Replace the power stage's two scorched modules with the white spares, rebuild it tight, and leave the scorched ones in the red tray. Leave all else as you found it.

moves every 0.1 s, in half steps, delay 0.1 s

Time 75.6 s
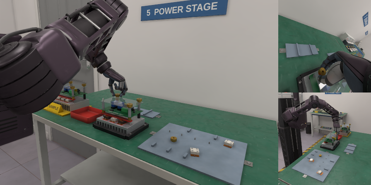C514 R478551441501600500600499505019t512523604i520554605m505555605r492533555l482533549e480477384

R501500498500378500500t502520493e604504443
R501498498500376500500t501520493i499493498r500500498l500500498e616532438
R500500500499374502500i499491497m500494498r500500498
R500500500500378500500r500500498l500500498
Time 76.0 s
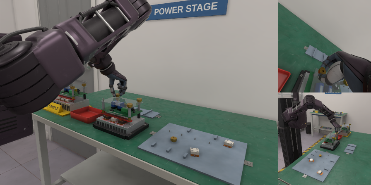C514 R477550441500600500570500572014t514526604i519553605m505552604r492533552l482533547e498478374

R500498500500386500500r500500498l500501498
R500500500500392500500r500500498e550528458
R500500500502400501500
R500498500502408501500t500518494r500501498l500501498
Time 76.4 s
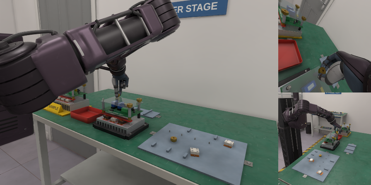C514 R478550441501600499500501600014t514526604i520553605m505552604r492533550l482534545e512484364

R500500500502408501500
R498500499500402500500
R498500499500398500500
R498500499499390502500t499517494r499501499
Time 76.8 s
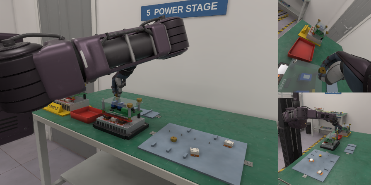C514 R478550441501600500441501581014t514527604i520554605m505552604r492534548l482535543e518497363

R498500499499388502500e456550562
R497500498501418503500
hold
hold
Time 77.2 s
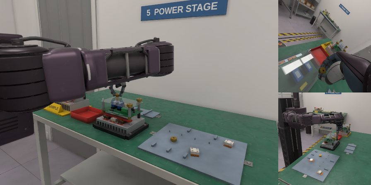C514 R478550441500600500405500530014t513527604i520554605m505553604r491535547l482535543e512508373

Rt501515494i499491497r500501500
Rt502517494i499490497
hold
R498500499501498498500t501510497i499495498m500496498
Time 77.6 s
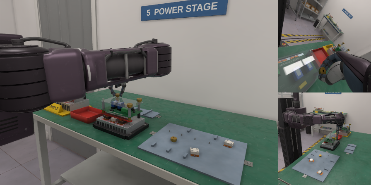C514 R478550441499600500402499522014t512526604i520553605m505553604r491535547l482535543e511508373

R498500499499496497500t500501500i499500500m500499500
R498500499499518497500t500498500i500502500m500502500
R500500500499564497500t500497500i500504500m500504500e533474459
R501500498500600500500
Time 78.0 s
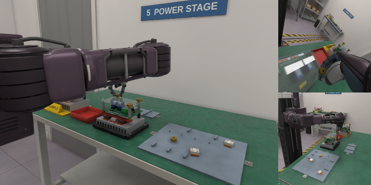C514 R478550441500600500403500523017t512524604i520554605m505554604r491536547l482535543e511508373

R498498499502612501500i500502500e532424438
R496498500503608502500
R496496500502598501500m500499500e477390480
R494496499501588503500t500498500i500499500m500500501r500500502l500499501
